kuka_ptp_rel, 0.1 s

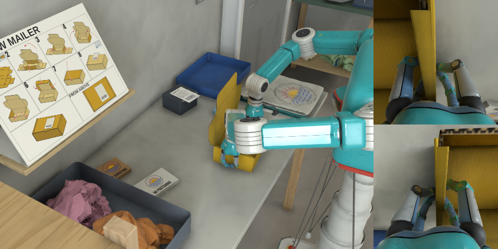R joints 72 31 -86 86 78 -72 27, 449 -106 823, -1 0 -100, 73 69 -1, 12, tips 0 -6 120, 19 0 119, 0 20 120, -6 0 119. L joints 75 34 -94 86 82 -65 23, 455 133 809, 0 0 -100, -69 72 0, 11, tips 0 6 118, 18 0 117, 0 -18 117, -5 0 119. Torso joints 480. Base. Camera 115 1286 1868, 33 -73 -59, -91 -42 1

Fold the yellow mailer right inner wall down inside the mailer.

R: PTP_REL {A1 -0.10, A2 -0.14, A3 -0.05, A4 -0.18, A5 -0.09, A6 0.08, A7 -0.03}
R: GRIP(0.0)
R: SET_index({index_x 1.9, index_y -0.5, index_z 0.7})
R: SET_middle({middle_x 0.0, middle_y 1.9, middle_z 0.7})
R: SET_ring({ring_x -3.8, ring_y 1.0, ring_z 3.8})
L: GRIP(0.0)
